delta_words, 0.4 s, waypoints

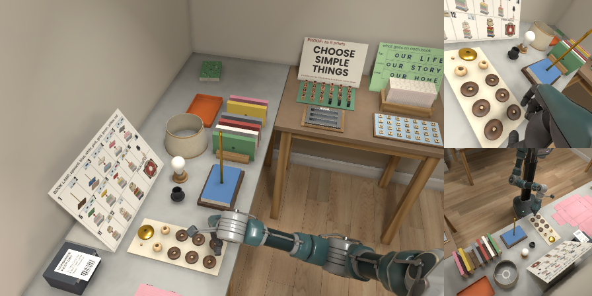R -39 966 585, -11 99 -11, -19 9 98, 30, tips 16 16 108, 16 78 108, 6 43 75, -10 40 66, -22 39 60. Base. Camera 1054, -1 69 72, 100 1 0

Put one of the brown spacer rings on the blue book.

R left 14 down 21 near 27 tipaway 7 ccw 13 tipright 5 close 1t500500500i500499500m500500500r500500500l501500499
